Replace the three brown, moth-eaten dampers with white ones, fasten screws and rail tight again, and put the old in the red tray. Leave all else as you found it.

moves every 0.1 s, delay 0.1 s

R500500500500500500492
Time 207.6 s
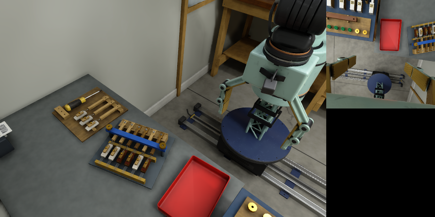C546 R563624351500600500424500565176e610455420

R495503502500507500500
R488508504500517500480
R480513507500526500500
R475516509500533500482
R473516509500537500500
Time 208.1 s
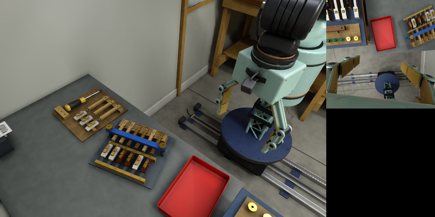C546 R557629354500600500448500585153e606458419

R473517509500537501484
R473517509500537501500
R473517510500537501484
R472517510500537501500
R472517509500537501485
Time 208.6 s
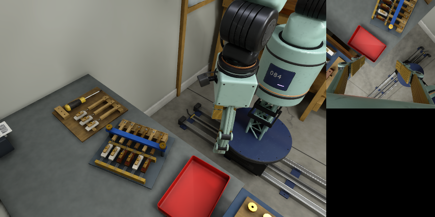C546 R542638359501600500518499598119e594464417

R473517510500537501500
R473517510500537502484
R473517510500537502500
R473517509500538501484
R472517510500538501500
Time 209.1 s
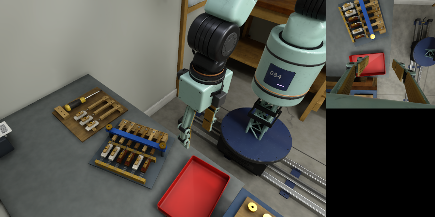C546 R526648364501600500579499561092e582472417

R472517510500537502485
R473517510500537502500
R473518509500537501484
R473516509500537501500
R473517510500537501488
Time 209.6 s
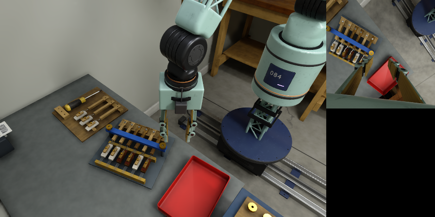C546 R511657369501600500600499493058e570481418

R475518509500537502500
R478521508500537502500
R486519504500528501500
R494517502500515501500
R499511500
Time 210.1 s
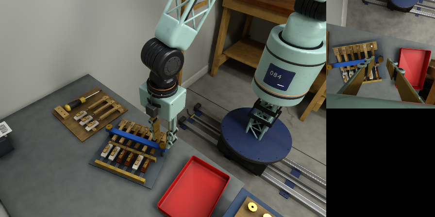C546 R500667373501600500577499436050e559491418

R501505500
R501500500500500501500
R500499500
R500500500500500500487
R500504500
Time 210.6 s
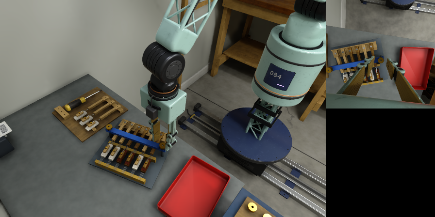C546 R500669373500600500576500434050e558492417

R500509499
R500512499
R501512499
R501508500
R500504500
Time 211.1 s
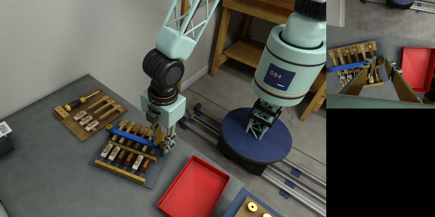C546 R500674372500600500576500435037e557495416

hold
hold
R500500500500500501477
hold
hold
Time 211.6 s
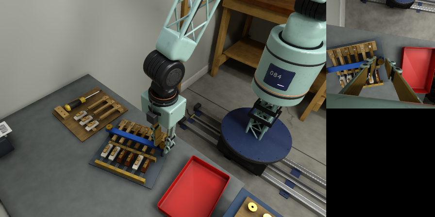C546 R500675372500600500576500435037e557496416

hold
hold
hold
hold
R500500500500489500500
R500500500500472500500
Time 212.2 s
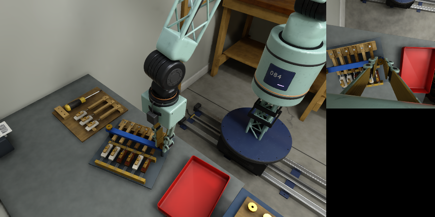C546 R500675372500600500575500434023e557496415

R500500501500462500500
R500500501500460500500
R500500501501460500500
R500500500501460500500
R500500500500460500500
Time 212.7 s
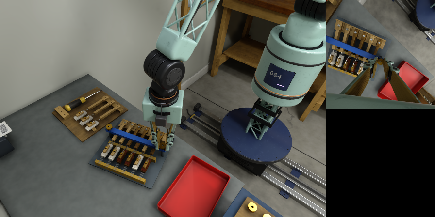C546 R500675372500600499599500488023e557496416

R500500501500460500500
R500500501500460500500
R499500501501460501500
R499500500500460500500
R500500500500460500500
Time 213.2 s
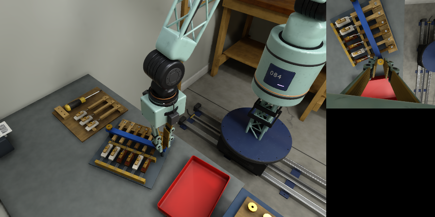C546 R500675372500600500575500567023e557496416

R499500500500460500500
R499500500500460501500
R499500500500460501500
R500500500500460501500
R499500500500460501500
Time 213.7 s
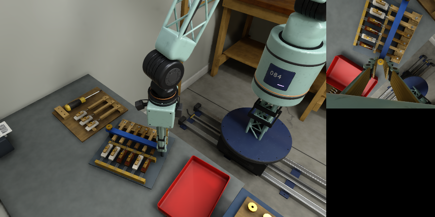C546 R500675372501600500506500600023e556496416

R499500500500460501500
R499500500500460500500
R499500500500460500500
R499500500500460501500
R500500500500460501500
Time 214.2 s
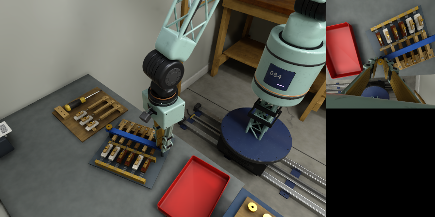C546 R500675373501600500435501576023e556496416

R500500500500460500500
R500500500500460500500
R500500500500460501500
R500500500500460500500
R500500500500461500500
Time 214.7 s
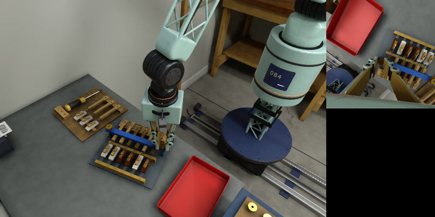C546 R500675373500600500400500508023e556496416

R500500500500461501500
R500500500500460501500
R500500500500460500500
R500500500500460500500
R500500500500460500500
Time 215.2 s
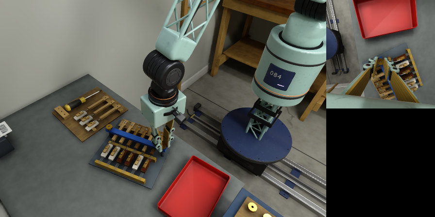C546 R500675372500600500423500436023e557496416

R500500500500460500500
R500500500500460500500
R500500500500460500500
R500500500500460500500
R500500500500460500500
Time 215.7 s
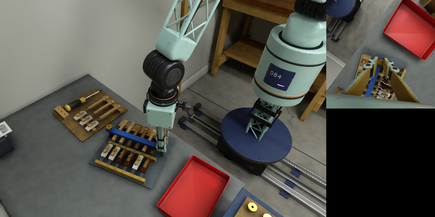C546 R500675372500600500490500401023e557496415

R500500500500462500512
R500500500500474500500
hold
hold
hold
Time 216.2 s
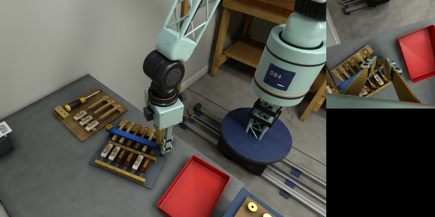C546 R500675372500600500543500410035e557496415

hold
R500500500500517500500
R500500500500534500500
R500500500500540500500
R500500500500540500500
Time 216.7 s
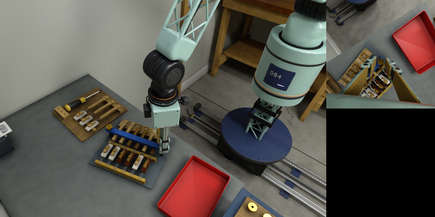C546 R500675372500600500518500402035e557496415

R500500500500540500500
R500500500500540500500
R500500500500540500500
R500500500500540500500
R500500500500539500500
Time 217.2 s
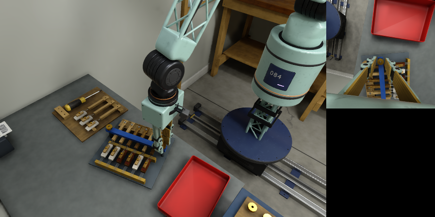C546 R500675372500600500438500422035e557496416

R500500500500539500500
R500500500500540500500
R500500500500540500500
R500500500500540500500
R500500500500540500500
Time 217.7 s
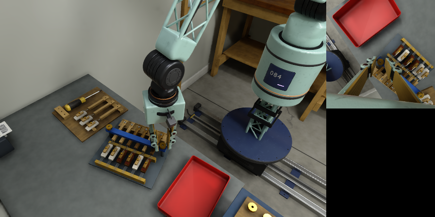C546 R500675372500600500401500488035e557496416

R500500500500540500500
R500500500500540500500
R500500500500539500500
R500500500500539500500
R500500500500540500500
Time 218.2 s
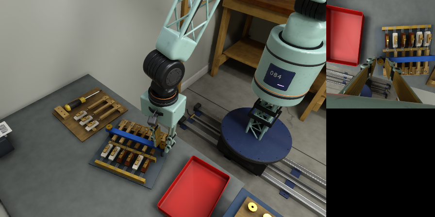C546 R500675372500600500420500560035e557496416

R500500500500540500500
R500500500500540500500
R500500500500539500500
R500500500500539500500
R500500500500540500500
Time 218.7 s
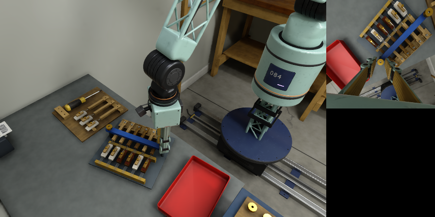C546 R500675372500600500485500599035e557496416

R500500500500540500500
R500500500500540500500
R500500500500540500500
R500500500499539500500
R500500500499540500500
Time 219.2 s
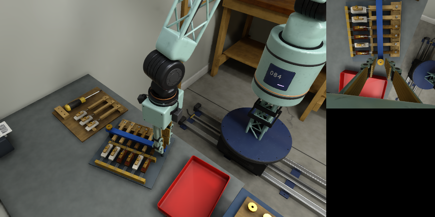C546 R500675372500600500558500581035e557496415

R500500500500540500500
R500500500500540500500
R500500500500536500479
R500499501500521500500
R500500500
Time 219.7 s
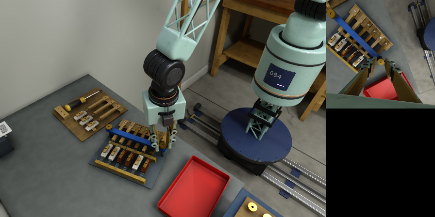C546 R500675372500600500596500527035e557496416

hold
R500500500500495500500
R500500500500481500500
R500500500500467500500
R500500500500461500500
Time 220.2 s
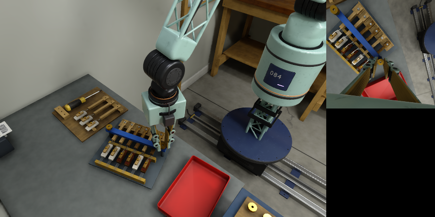C546 R500675373500600500592500540023e557496416

R500500500500460500500
R500500500500460500500
R500500500500460500500
R500499500500460500500
R500499500500460500500
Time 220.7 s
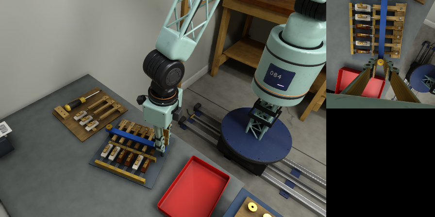C546 R500675372500600500538500593023e557496416

R500499500500460500500
R500500500500460500500
R500500500500460500500
R500500500500460500500
R500500500500460500500
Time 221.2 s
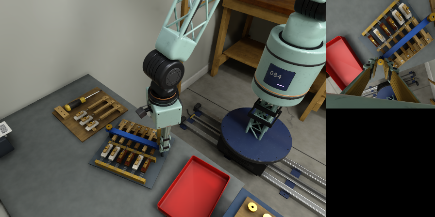C546 R500675372500600500462500592023e557496416

R500500500500460500500
R500500501500461500500
R500500501500460500500
R500499501500460500500
R500499501500461500500
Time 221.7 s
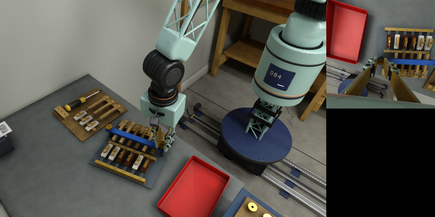C546 R500675372500600500411500546023e557496416

R500499501500461500500
R500499501500460500500
R500499501500460500500
R500499501500460500500
R500500501500460500500
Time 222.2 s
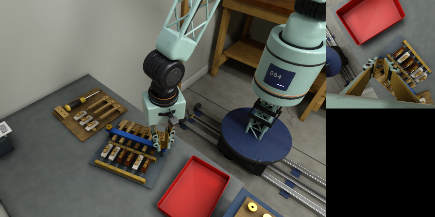C546 R500675372500600500407500464023e557496416

R500500501500460500500
R500500501500461500500
R499499501500461500500
R499499501500460500500
R499499501500460500500
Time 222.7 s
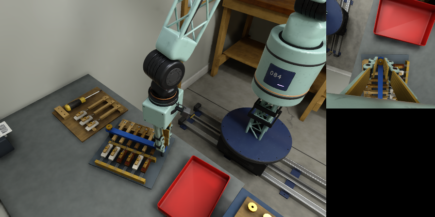C546 R500675372500600500458500409023e557496416

R499499500500460501500
R499499500500460501500
R499499500500460500500
R499499500500465500512
R499499500500481501500
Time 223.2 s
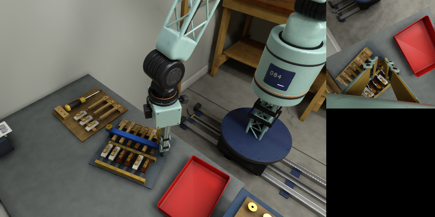C546 R500675372500600500533500405023e557496416

R499499500500495501500
R500500500500500500500
R500501500
hold
hold
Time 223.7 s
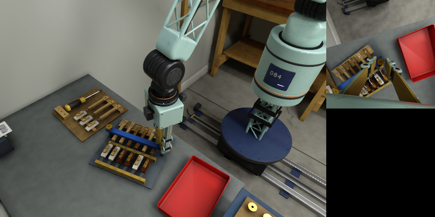C546 R500675372500600500542500409035e557496416

R500500500500517500500
R500500500500534500500
R500500500500540500500
R500500500500540500500
R500500500500540500500
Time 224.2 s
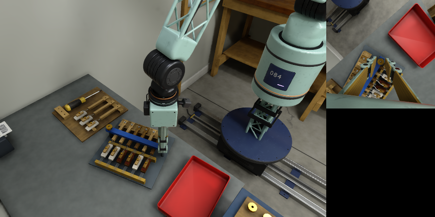C546 R500674372500600500502500400035e557496416

R500500500500540500500
R500500500500540500500
R500500500500540500500
R500500500500540500500
R500500500500540500500
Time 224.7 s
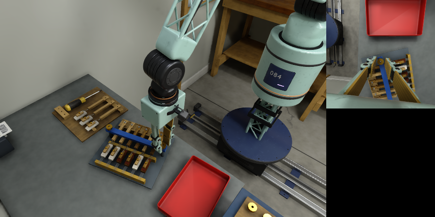C546 R500674372500600500426500433035e557496416

R501500500500540500500
R501500500500540500500
R500500500500539500500
R500500500500539500500
R500500500500540500500
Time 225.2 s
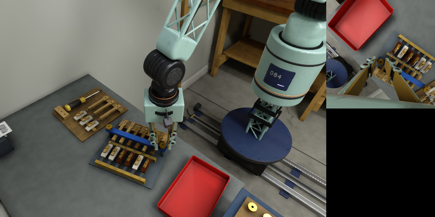C546 R500674372500600500400500503035e557496416

R500500500500540500500
R500500500500539500500
R500500500500540500500
R500500500500540500500
R500500500500540500500
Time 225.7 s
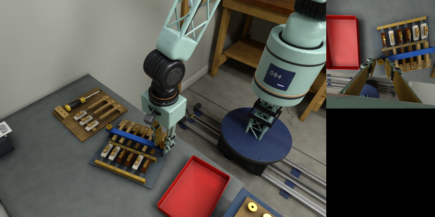C546 R500674372500600500431500573035e557496416

R500500500500539500500
R500500500500540500500
R500501500500540500500
R500501500500540500500
R500500500500540500500
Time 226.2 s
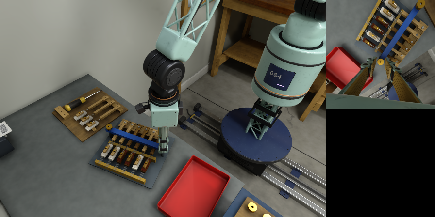C546 R500675372500600500501500600035e557496415

R500499500500539500500
R500500500499539500500
R500500500500540500500
R500500500500540500500
R500500500500540500500
